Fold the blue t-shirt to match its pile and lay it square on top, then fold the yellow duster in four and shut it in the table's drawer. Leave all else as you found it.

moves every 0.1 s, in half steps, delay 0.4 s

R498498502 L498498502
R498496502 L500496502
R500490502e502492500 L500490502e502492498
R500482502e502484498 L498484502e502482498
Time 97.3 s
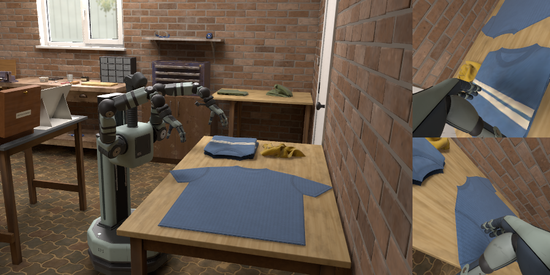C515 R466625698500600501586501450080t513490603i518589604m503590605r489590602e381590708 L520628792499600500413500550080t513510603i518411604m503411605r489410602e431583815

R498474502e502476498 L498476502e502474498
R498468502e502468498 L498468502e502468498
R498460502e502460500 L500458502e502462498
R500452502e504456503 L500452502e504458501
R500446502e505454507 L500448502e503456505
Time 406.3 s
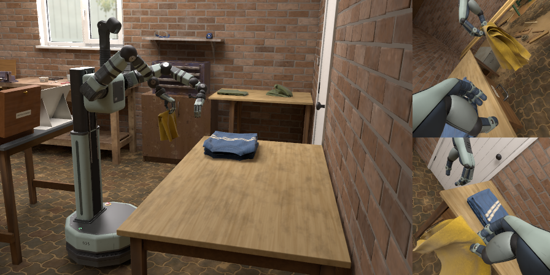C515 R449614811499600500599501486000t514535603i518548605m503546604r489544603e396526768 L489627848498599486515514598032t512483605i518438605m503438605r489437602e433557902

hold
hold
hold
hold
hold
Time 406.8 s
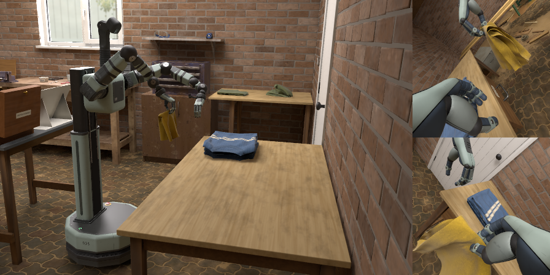C515 R449614811499600500599501486000t514535603i518548605m503546604r489544603e396526768 L489627848498599486515514598032t512483605i518438605m503438605r489437602e433557902

R496498489500494500500 L491502496500494500500
R494496478500490500500 L485504493498488500500
R492496470500488498500 L481506490498486500500
R490496466500486498500 L480508490498484500500
R491496464500482500500 L478508488496482499500
R491496460500480500500 L476510487494480499500r500501500
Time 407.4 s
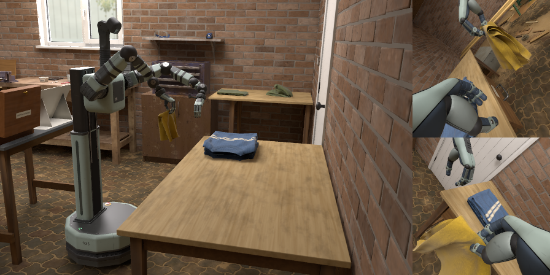C515 R448614810499600499599501487000t514535603i518548605m503546604r489544603e396526767 L488628847498599486513514598032t512483605i518438605m503438605r489437602e432556903

R492496458500480500500 L474514485494478499500
R492496456502478500500 L475514483494476501500t500499500m500501500
R491496453502476500500 L473516483494476499500
R489496453500476500500 L473518481494474499500
R491494451500476500500 L474520477492472498500i500501500
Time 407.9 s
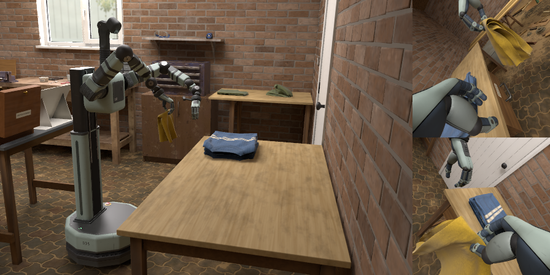C515 R447614801500600499600500502000t514535603i518548605m503546604r489544603e393526754 L483630845501598483497517598032t512483605i518438605m503438605r489438602e429556910

R491494453500474500500 L474522477492472498500i500501500
R491496451500472500500 L476522475493472497500
R491496453500472500500 L479524472491472496500r500501500
R493496454500472498500e468534445 L482526468491472494500
R492496456500472500500e469532451 L484526468491472494500
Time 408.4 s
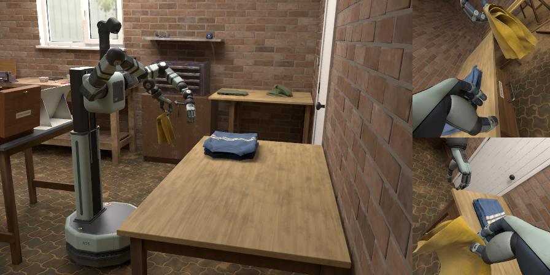C515 R445613789500600500597500524000t515535603i518548605m503546604r489544603e385529735 L477635840506597478474523594031t513483605i518438605m503439605r489438602e425558917

R492496456500472500500e471528462 L484528466489470492500t500499500i500501500m500501500
R492494458500472500500e473524468 L484528464487470491500
R493496460498472500500 L485530462488470489500t500495500i500502500
R493496462498472500500 L485530460488470488500t500499500i500501500r500501500
R493496462500472500500 L483532460488470488500
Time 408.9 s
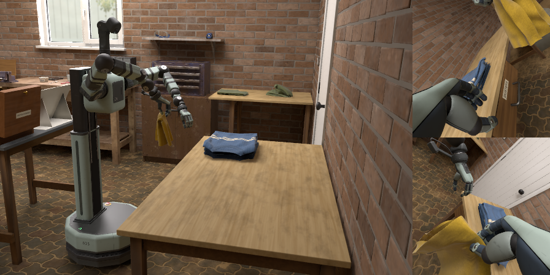C515 R443612776500600501588500548000t515535603i518548605m503546604r489544603e375537719 L472642832516595473451532581031t512483605i518439605m503439605r489439602e426564917

R495496462500472500500m501492497 L485532460487472485500t500501500m500501500
R494496466500474500500t502528484 L485532460489472486500
R494496470500474500500r500498500 L487534461490472486500r500501500
R495498473498474500500 L487534463490474486500e508590416
R497498475498476500500t502529484 L486532465490476486500t500499500e499588412
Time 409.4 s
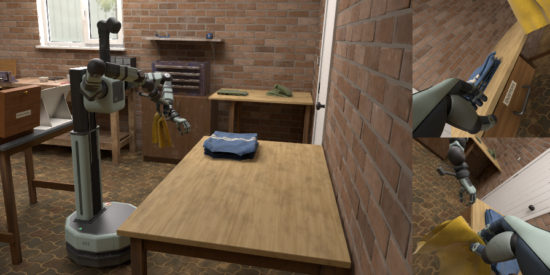C515 R441611766500600500572500570000t515535603i518548606m503546604r489544602e368542712 L469650821533589469435545561027t513480605i518441605m503440605r489440602e433578909

R496498481500478500500 L488532465492478486500i500501500
R497498483500478502500m500492496 L492532466494480487500i500501500
R497498483500478502500i498479490 L498530467494482489500m500501500
R498498487498480500500 L504530468496482489500
R498500489498482500500 L508530469496484491500
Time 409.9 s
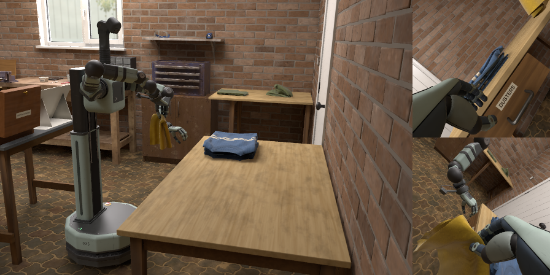C515 R441611757500600500553500585000t516535603i518548606m504545604r489542603e367543710 L466660810551581472429558539027t513480605i518441605m503441605r489441602e436600889

R498498491500484500500 L510530471496486491500r500501500
R499498494500486500500 L513528476497488493500
R499498496500486500500 L513526476499490494500
R499498496500488500500 L512522480499492494500
R498498498500490500500 L509518483499492496500
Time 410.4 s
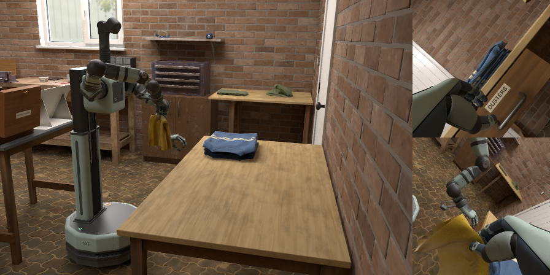C515 R440611752500600500535500594000t516536603i518549606m505545605r489542603e369542712 L466669801563575479429566524025t513480605i518442605m503442605r489441602e429617869

R498498500 L503510493498496498500
hold
hold
hold
hold
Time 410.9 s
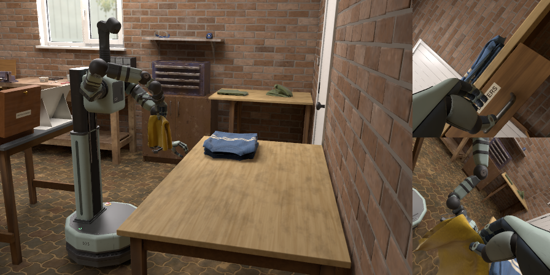C515 R441611750500600501524499597000t517536603i518549606m505545605r489542603e371542713 L470676795569571484431570517025t513480605i518442605m503442605r489442602e422625860

hold
R499498506 L499498504
L501498504
hold
hold
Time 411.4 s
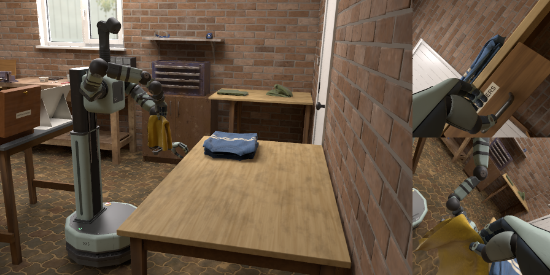C515 R440611750500600501523499597000t517536603i518549606m505545605r489542603e371542714 L470677795569571484431571516025t513480605i518442605m503442605r489442602e421625859

hold
hold
hold
hold
hold
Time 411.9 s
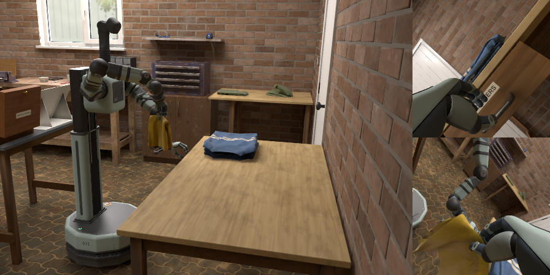C515 R441611750500600501523500597000t517536603i518549606m505545605r489542603e371541714 L471677795569571484431571516025t513480605i518442605m503442605r489442602e421625860

hold
hold
hold
hold
hold
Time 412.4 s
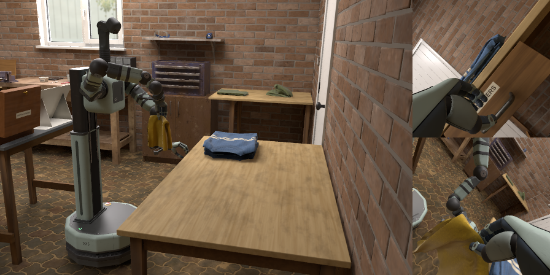C515 R441611750500600501523499597000t517536603i518549606m505545605r489542603e371542714 L471677795569571484431571516025t513480605i518442605m503442605r489442602e421625860

hold
hold
hold
hold
hold
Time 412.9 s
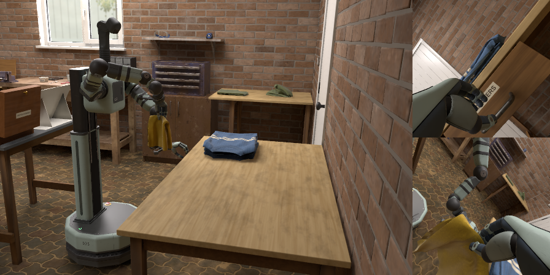C515 R441611750500600501523499597000t517536603i518549606m505545605r489542603e371542714 L471677795569571484431571516025t513480605i518442605m503442605r489442602e421625860

hold
hold
hold
hold
L500500502
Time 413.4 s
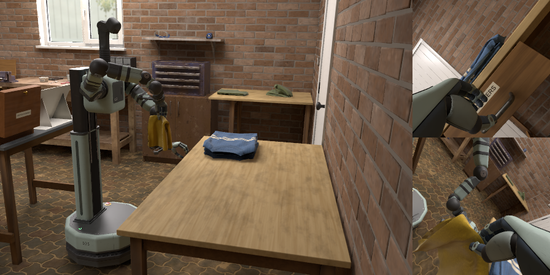C515 R441611750500600501523499597000t517536603i518549606m505545605r489542603e371542714 L471677795569571484431571516025t513480605i518442605m503442605r489442602e421625860

L504504501
L506506501
L506506501
L504506499
L504506499
L506506499
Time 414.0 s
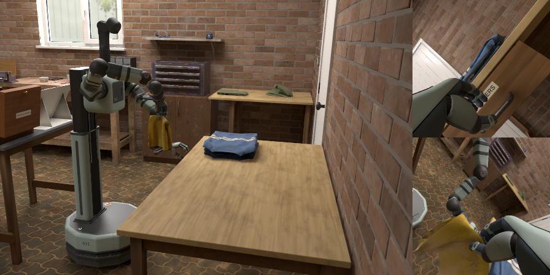C515 R441611750500600501523499597000t517536603i518549606m505545605r489542603e371542714 L472678795569571484431571516025t513480605i518442605m503442605r489442602e421625860

L506506501
L506506501
L506508501
L506506499
L506506499
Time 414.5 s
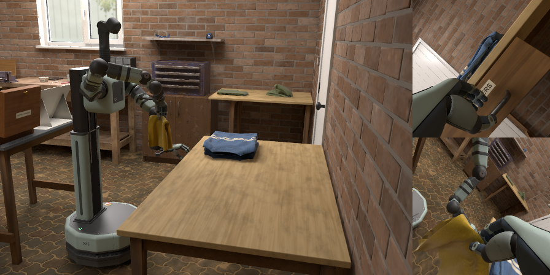C515 R441611750500600501523499597000t517536603i518549606m505545605r489542603e371542714 L474680794569571484431571516025t513480605i518442605m503442605r489442602e420626860

L506506499
L506506501
L504506501
L506506501
L506506499
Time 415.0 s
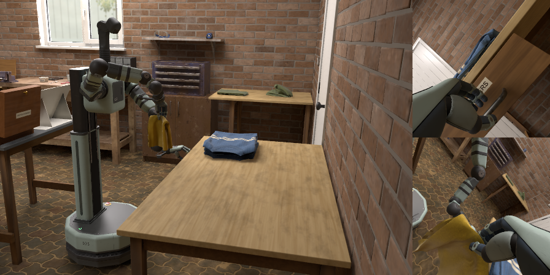C515 R441611750500600501523499597000t517536603i518549606m505545605r489542603e371542714 L476682793569571484431571516025t513480605i518442605m503442605r489442602e419627859

L506506499
L506506501
L506506501
hold
hold
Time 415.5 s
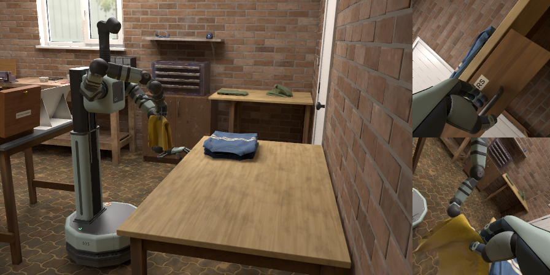C515 R441611750500600501523499597000t517536603i518549606m505545605r489542603e371542714 L478684793569571484431571516025t513480605i518442605m503442605r489442602e418628858

hold
Lt500496500i500504500m500504500r500504500
Lt500495500i500505500m500505500r500505500
Lt500495500i500505500m500505500r500505500
Lt500495500i500505500m500505500r500505500
Lt500495500i500505500m500505500r500505500
Lt500495500i500505500m500505500r500505500
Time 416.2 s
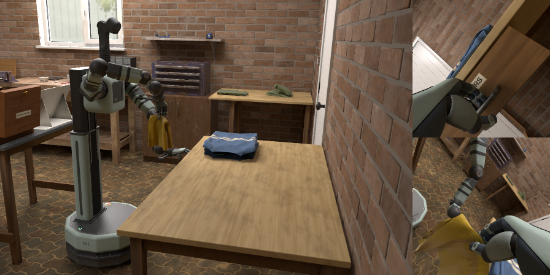C515 R441611750500600501523499597000t517536603i518549606m505545605r489542603e371542714 L479686793569571484431571516023t513479605i518443605m503443605r489443602e417629857

Lt500495500i500505500m500505500r500505500
Lt500495500i500505500m500505500r500505500
Lt500495500i500506500m500505500r500500499
Lt500495500i500501500m500504500r500499499
Lt501492497i500506497m500502499r500502499
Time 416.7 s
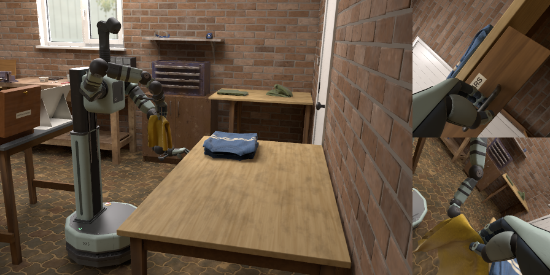C515 R441611750500600501523499597000t517536603i518549606m505545605r489542603e371542714 L479686793569571484431571516007t513471605i518451605m503451605r489451602e417629857

Lt502480491i499515493m500504497r501503499
Lt504470482i498521489m501507495r501504499
Lt504470482i498520489r501504499
Lt503471483i497520489m500507496
L496492501498500500500t503473485r500504498
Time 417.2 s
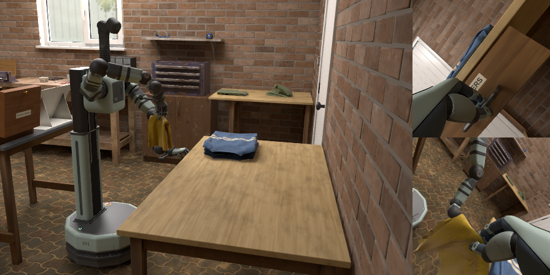C515 R441611750500600501523499597000t517536603i518549606m505545605r489542603e371541714 L479686793569571484431571516000t513467605i518453607m503457606r489452602e417629857

Lr500504498
hold
hold
hold
hold
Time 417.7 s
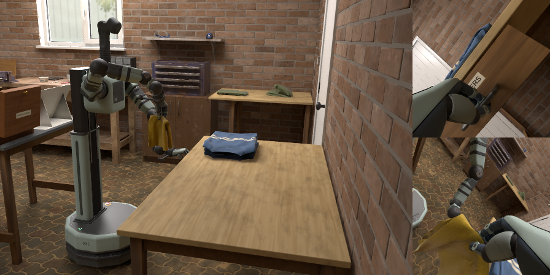C515 R441611750500600501523499597000t517536603i518549606m505545605r489542603e371541714 L479687793569571484431570516000t513462603i518456605m503459603r490455602e416629857

L491492502t504472483i498519490
L489492504
L483492505
L478492506
L474492507
L472492507
L470492508
L468492508
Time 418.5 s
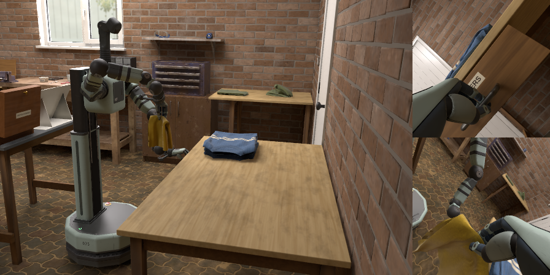C515 R441611750500600501523499597000t517536603i518549606m505545605r489542603e371541713 L478687793569571484431570516000t513462603i518456605m502459603r490455601e416629858

L466492510
L466492510
L464492509
L461492511
L461492511
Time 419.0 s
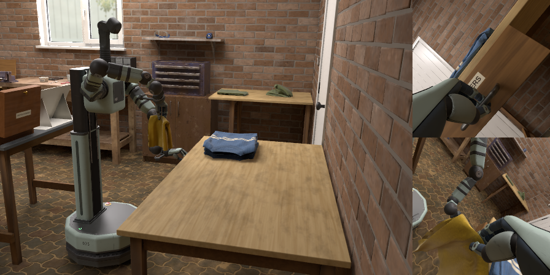C515 R441611750500600501523499597000t517536603i518549606m505545605r489542603e371541713 L472687794569571484431570516000t513462603i518456605m502459603r490455601e416630858

L461492511
L459492510
L458492508
L460492509
L464492509
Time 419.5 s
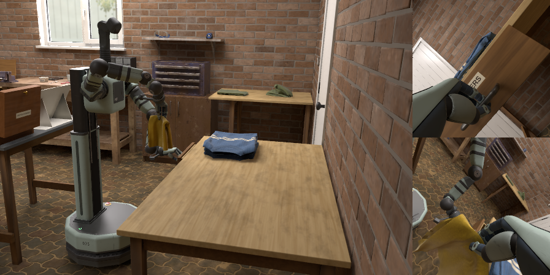C515 R441611750500600501523499597000t517536603i518549606m505545605r489542603e371541713 L464687796569571484431570516000t513462603i518456605m502459603r490455601e416630858

L464492509
L462492509
L464492509
L466492510
L468492508
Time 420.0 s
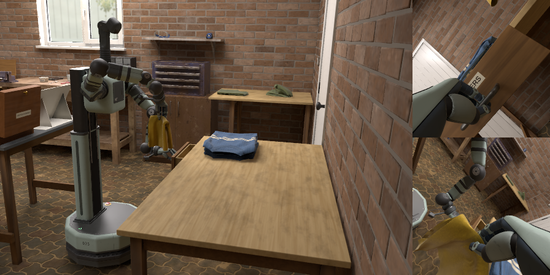C515 R441611750500600501523499597000t517536603i518549606m505545605r489542603e371541714 L455687798569571484431571516000t513462603i518456605m502459603r489455601e418623847

L474492507e501482484
L482494507
L480494506e505486495
L474494507
L474494507e504486491
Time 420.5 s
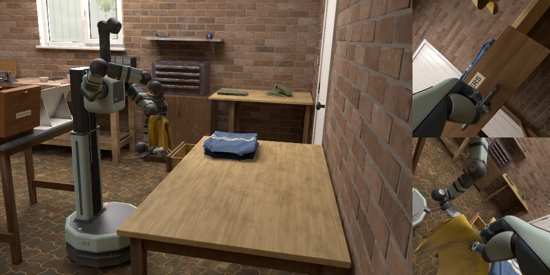C515 R441611750500600501523499597000t517536603i518549606m505545605r489542603e371541714 L448687800569571484431571516000t513462603i518456605m502459603r489455601e416618837

L478494506
L480494506
Le504492499
hold
hold
